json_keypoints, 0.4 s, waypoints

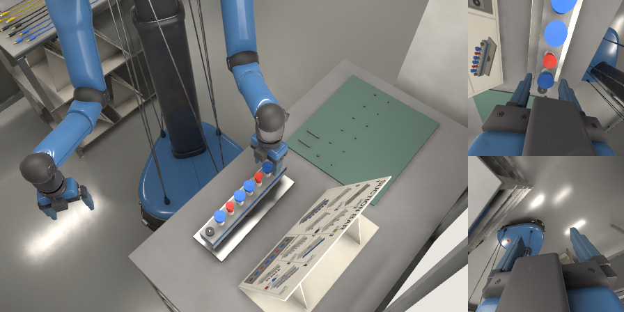R 445 -377 145, 0 0 -100, 0 -100 0, 94. L 468 195 145, 0 0 -100, -85 -53 0, 56. Base. Camera 1078 -38 1207, -53 12 -84, 27 96 -4
{"right": {"points": [444.6, -377.5, 264.6, 444.8, -320.4, 144.6, 444.8, -434.4, 144.5]}, "left": {"points": [468.3, 195.6, 264.8, 436.3, 175.3, 144.8, 500.3, 215.5, 144.8]}, "base": [0.0, 0.0, 0.000]}

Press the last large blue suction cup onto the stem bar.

{"right": {"points": [444.6, -377.6, 264.2, 444.8, -320.4, 144.2, 444.8, -434.4, 144.1]}, "left": {"points": [471.7, 236.5, 283.5, 438.8, 214.9, 163.4, 506.0, 257.5, 163.7]}}
